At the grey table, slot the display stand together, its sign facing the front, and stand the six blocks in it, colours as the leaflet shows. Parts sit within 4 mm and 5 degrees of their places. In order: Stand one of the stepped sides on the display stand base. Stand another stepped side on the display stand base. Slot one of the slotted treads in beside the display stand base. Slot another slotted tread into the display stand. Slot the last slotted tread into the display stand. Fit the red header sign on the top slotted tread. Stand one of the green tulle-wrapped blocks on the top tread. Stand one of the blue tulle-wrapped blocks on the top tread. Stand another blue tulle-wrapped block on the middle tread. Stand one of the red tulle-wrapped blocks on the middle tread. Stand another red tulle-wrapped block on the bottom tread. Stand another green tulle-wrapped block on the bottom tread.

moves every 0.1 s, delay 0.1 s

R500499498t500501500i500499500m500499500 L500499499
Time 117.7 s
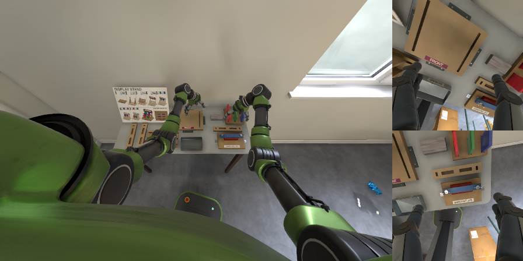C559 R569677381500600504600500495126t500425646i512574647m488574647e572632292 L501694412502600506592496540126t500575645i512426647m488426647e467638316

R502498495501502499500t500509500i500491500m500491500 L499497495502500501500
R506497489502506498500t500512500i500488500m500488500 L497493489505501502500
R512495480504512496500t500511499i500489499m500489499 L494488480510502504500
R517493471506516495500t500510499i500490499m500490499 L491483472514502506500
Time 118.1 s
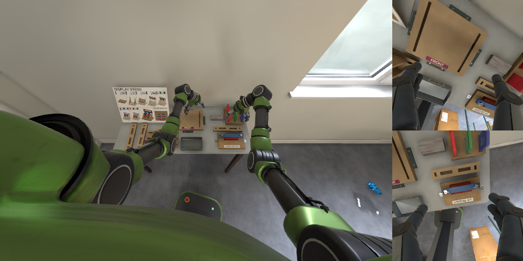C559 R570676379502600505600499491111t500435646i512563647m488563647e572633290 L500693410501600509592496539126t500575645i512426647m488426647e466640314

R520492465508520494500t500511500i500489500m500489500 L489479466517502508500
R522492462508521493500t500512500i500488500m500488500 L487477462519502509500
R523492462508522493500t500512500i500488500m500488500 L487477461520503509500
R523492463508522493500t500512500i500488500m500488500 L487478462520503509500
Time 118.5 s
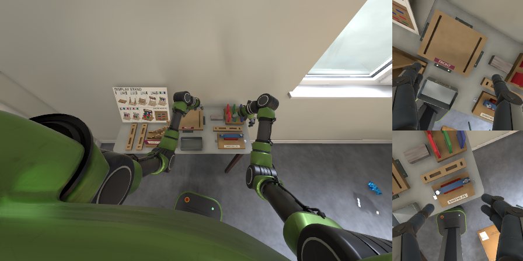C559 R577674369511599513595494469084t500448645i512550647m488550647e571644278 L496686400493596528593497536126t500575645i512426647m488426647e464650298

R523492464508523493500t500512500i500488500m500488500 L487479464519503509500
R522492464508523493500t500512500i500488500m500488500 L488481467517502509500
R522492463508523492500t500512500i500488500m500488500 L490484473514502507500
R522492463508522492500t500512500i500488500m500488500 L493488480510501505500
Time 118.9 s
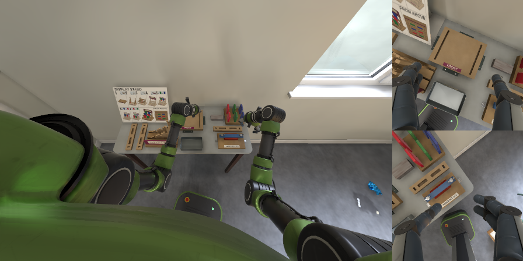C559 R585671358522596518583491445055t500463646i512536647m488536647e570651263 L492679389484586548595499532126t500575645i512426647m488426647e461656279

R523492463508522492500t500512500i500488500m500488500 L496492488506501503500
R523492464508522493500
R523492464508523492500t500509498i500493499m500493499
R522492464508523492500t500503500i500497500m500497500
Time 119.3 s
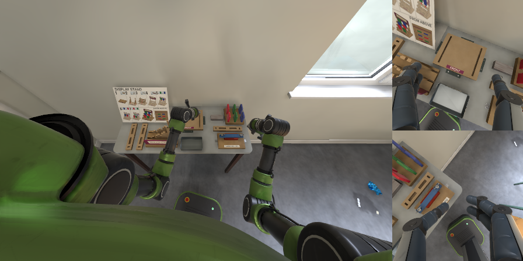C559 R593669346534592519565491425030t500476645i512523647m488523647e567656250 L491676386482582554595500531126t500575645i512426647m488426647e459657272

R522492464508523492500t500507498i500494499m500494499
R522492464509522492500t500516494i500487496m500487496
R521492465508522493500t500503499i500497499m500497499
R520493467508520493500t500508498i500493498m500493498
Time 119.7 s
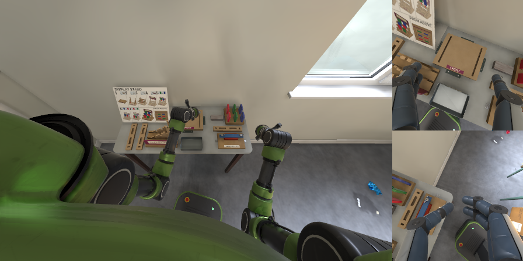C559 R601666334547587517543495410009t500488642i512514644m488514644e564658237 L491677386482582554595500531126t500575645i512426647m488426647e459657272

R517494472506517494500t500491504i500506503m500506503
R513496479504513495500
R508497487503508497500
hold
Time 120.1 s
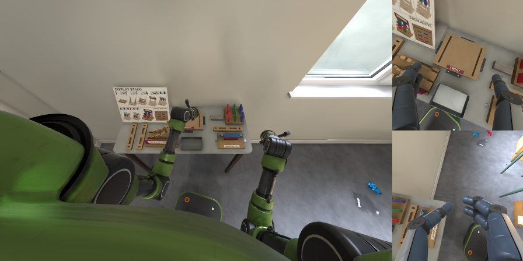C559 R607664326555583513525499403019t500482645i512518647m488518647e561658228 L491677386482582554595500531126t500575645i512426647m488426647e459657272

Ri500501500m500501500
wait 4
R499499498 L499499498
hold
hold
hold
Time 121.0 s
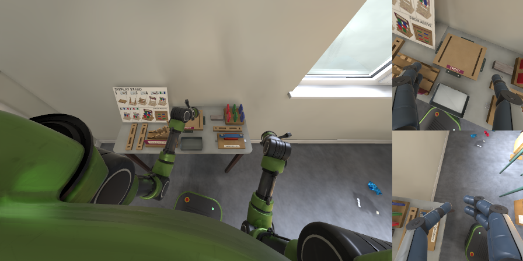C559 R608664325556582513523500403022t500480645i512519647m488519647e561658226 L491677386482582554595500531126t500575645i512426647m488426647e459658272

hold
B501504501
B502510503
B503516504
B504522506
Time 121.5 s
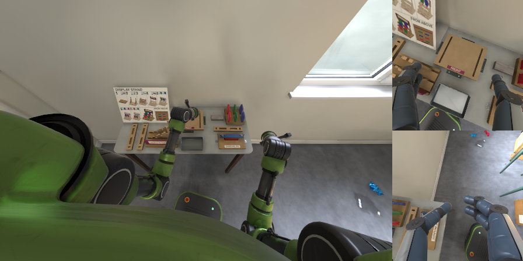C559 R607664325555582513523500403022t500480645i512519647m488519647e559658227 L490676386482582554595501531126t500575645i512426647m488426647e458658272

B505529508
B506536509
B507541511
L498500499 B508546512
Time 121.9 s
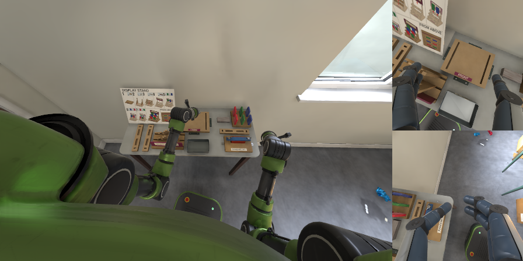C559 R607664325555582513523500403022t500480645i512519647m488519647e560658227 L490676386482582554595500531126t500575645i512426647m488426647e458658272

B508551514
B509556515
B510559516
B510563516
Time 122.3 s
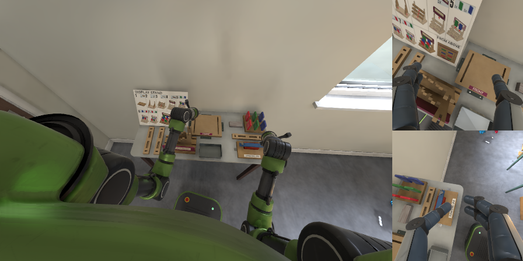C559 R607664325555582513523500403022t500480645i512519647m488519647e560658226 L490677386482582554595500531126t500575645i512426647m488426647e458658272

B510566517
B511568518
B512569519
B512571519
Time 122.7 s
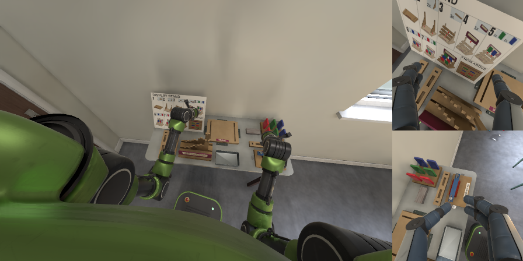C559 R608664325556582513523500403022t500480645i512519647m488519647e561658226 L491677386482582554595500531126t500575645i512426647m488426647e459658272

B511572519
B511572519
B511571519
B512569519
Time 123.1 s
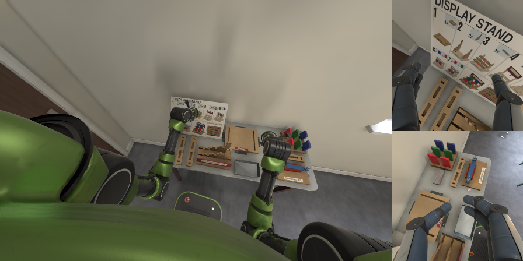C559 R608664325556582513523500403022t500480645i512519647m488519647e561658226 L491677385482582554595500531126t500575645i512426647m488426647e459658271

B511567518
B511565517
B510562516
B510558516
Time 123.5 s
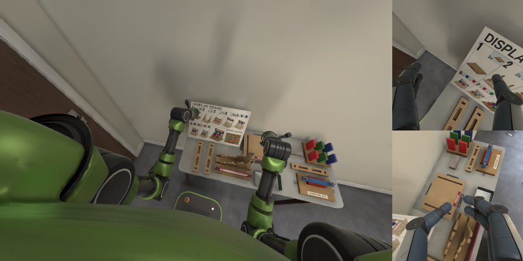C559 R608664325556582513523500403022t500480645i512519647m488519647e561658226 L491677385482582554595500531126t500575645i512426647m488426647e460658271

B509554515
B508549513
B507544511
B506539510
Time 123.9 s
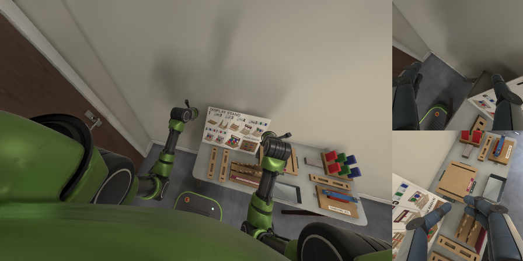C559 R608664324556582513523500403022t500480645i512519647m488519647e562658226 L491677385482582554595500531126t500575645i512426647m488426647e460657271

B506533509
B505527507
B504520506
B502514504
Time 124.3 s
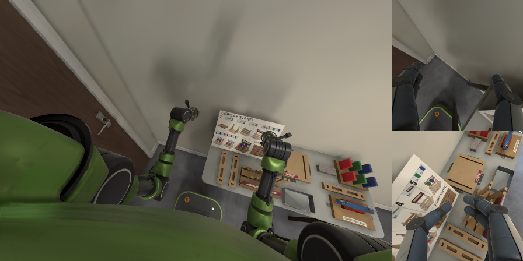C559 R608664324556582513523500403022t500480645i512519647m488519647e562658226 L491677385482582554595500531126t500575645i512426647m488426647e460658271

B501508502
hold
hold
hold
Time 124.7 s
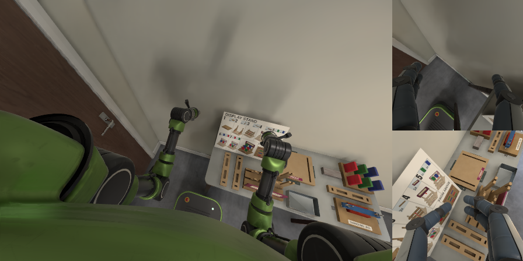C559 R608664324556582513523500403022t500480645i512519647m488519647e561658226 L491677385482582554595500531126t500575645i512426647m488426647e460658271

hold
hold
hold
hold
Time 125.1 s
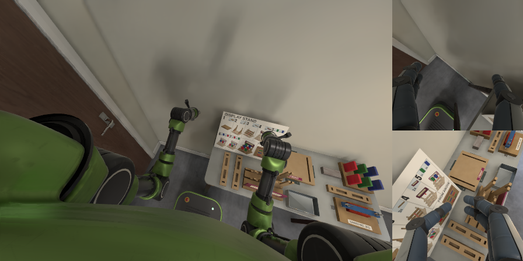C559 R608664325556582513523500403022t500480645i512519647m488519647e560658226 L491677386482582554595500531126t500575645i512426647m488426647e459658272

hold
hold
hold
R500503499e500503501 L500503499e500503501
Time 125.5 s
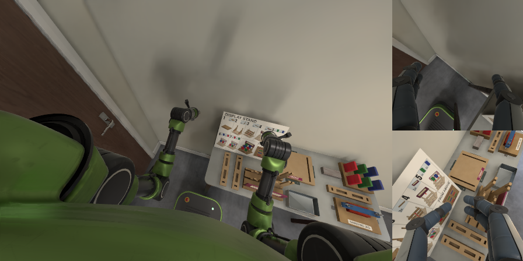C559 R608664325556582513523500403022t500480645i512519647m488519647e561658226 L491677386482582554595500531126t500575645i512426647m488426647e459658272

R500509499e500509501 L500509499e500509501
R499517499e500518501 L499517499e500517501
R499524499e500524500 L499524499e500524500
R499531499e500527499 L499530499e500527499
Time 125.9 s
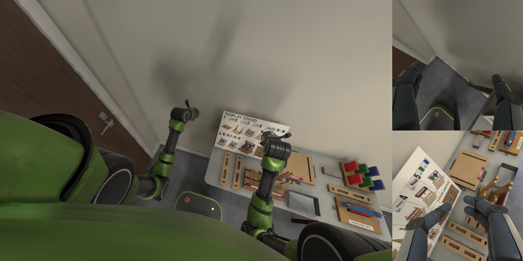C559 R608664325556582513523500403022t500480645i512519647m488519647e561658226 L491677386482582554595500531126t500575645i512426647m488426647e459658272

R500532499e500528498 L500531499e500528499
R500531499e500528499 L500531499e500528500
R500528499e500528500 L500529499e500528500
R500527499e500528501 L500527499e500528501
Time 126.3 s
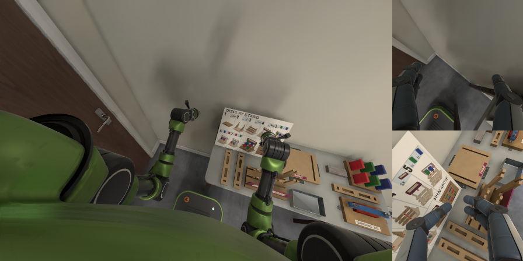C559 R608666325556582513523500403022t500480645i512519647m488519647e561658225 L491678386482582554595500531126t500575645i512426647m488426647e459658271

R500526499e500528501 L500526499e500528501
R500527499e500528501 L500527499e500528501
R500527499e500528501 L500526499e500528501
R499527499e500528501 L500527499e500528501
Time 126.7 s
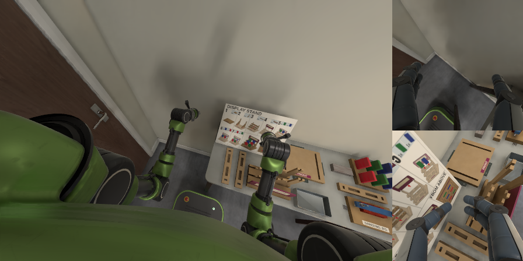C559 R608666325556582513523500403022t500480645i512519647m488519647e561658225 L491678386482582554595500531126t500575645i512426647m488426647e459658271

R499527499e500528501 L499526499e500528501
R499527499e500528501 L499527499e500528501
R500525499e500528502 L499525499e500528501
R500521499e501528504 L500521499e501527503
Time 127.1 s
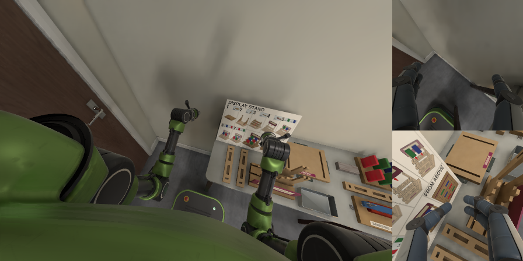C559 R608666325556582513523500403022t500480645i512519647m488519647e561658225 L491678386482582554595500531126t500575645i512426647m488426647e459658271

R500513499e501520504 L500513499e501519503
hold
hold
hold
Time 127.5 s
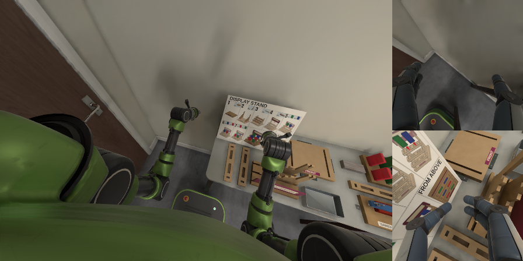C559 R608664325556582513523500403022t500480645i512519647m488519647e561658226 L491676386482582554595500531126t500575645i512426647m488426647e459658272

hold
hold
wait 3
R502500494500504499500
R504501489500508498500
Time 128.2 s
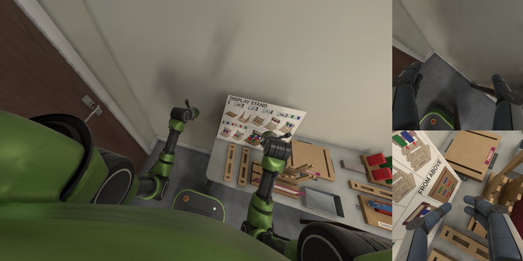C559 R608664325556582513523500403022t500480645i512519647m488519647e561658226 L491676386482582554595500531126t500575645i512426647m488426647e459658272

R507501481500514497500
R509502475500518496500
R511502471500521496500
R511503470500522496500
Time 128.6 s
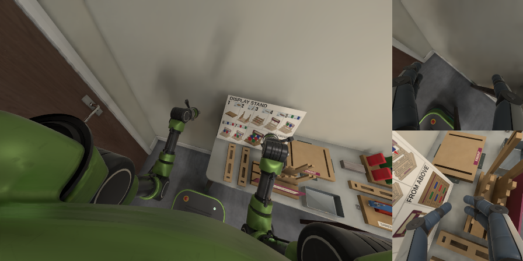C559 R610664318560580504507499400022t500480645i512519647m488519647e560658224 L491676386482582554595500531126t500575645i512426647m488426647e459658272

R512503469500522496500
R512503470500522495500
R511503473500520495500
R510504477500516496500
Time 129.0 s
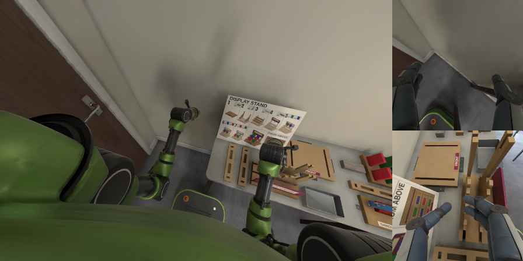C559 R615666308562577489482500402022t500480645i512519647m488519647e560658221 L491676386482582554595500531126t500575645i512426647m488426647e459658272

R510506483500511498500
R509508489
R507507494500503499500
R504504497
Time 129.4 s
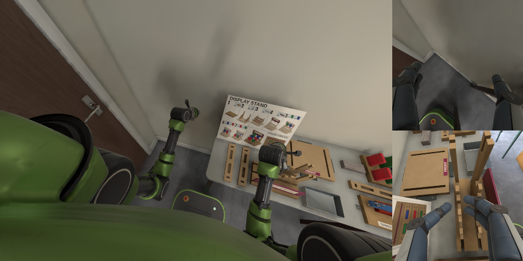C559 R618668303562576481470501405022t500480645i512519647m488519647e559658219 L491676386482582554595500531126t500575645i512426647m488426647e459658272

R502502498
hold
R500500499
hold
hold
